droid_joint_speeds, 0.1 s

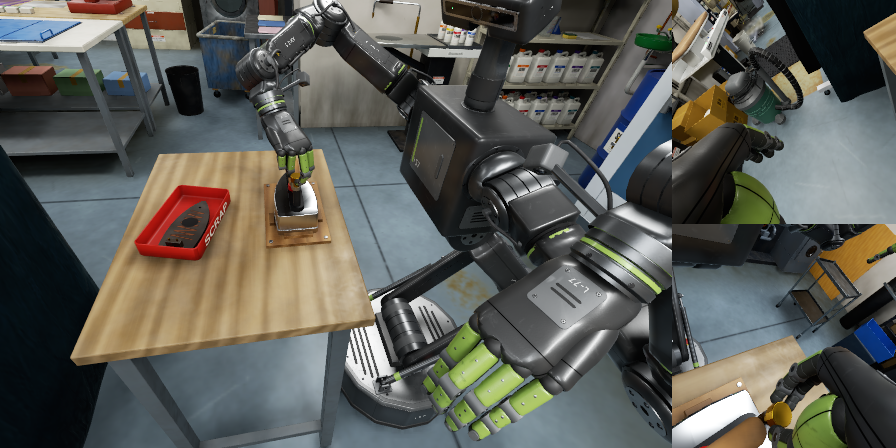R joints 126 25 -120 93 -21 65 104, 396 -23 1011, -1 0 -100, -50 87 0, 17, tips 11 30 124, 24 62 125, 6 63 125, -10 41 57, -22 41 52. L joints -25 77 85 120 87 -115 27, 270 479 1099, 1 0 -100, -97 -26 -1, 96, tips 15 12 123, 21 -106 124, 4 -106 125, -13 -107 122, -28 -104 102. Torso joints 335. Base. Camera 462 597 1406, -20 -73 -65, -98 20 6

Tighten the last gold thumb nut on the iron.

[0.41, 0.12, -0.41, 0.47, 0.05, -0.84, 0.73, 0.98, 0.015, 0.008, 0.000, 0.000, 0.000, 0.000, 0.000, 0.000, 0.000, 0.000, 0.000, 0.000, 0.000, 0.000, 0.000, 0.00, -0.01, 0.00, 0.01, -0.01, 0.01, -0.01, 0.00, 0.000, 0.000, 0.000, 0.000, 0.000, 0.000, 0.000, 0.000, 0.000, 0.000, 0.000, 0.000, 0.000, 0.000, 0.000, 0.004, 0.000, 0.000, 0.00]
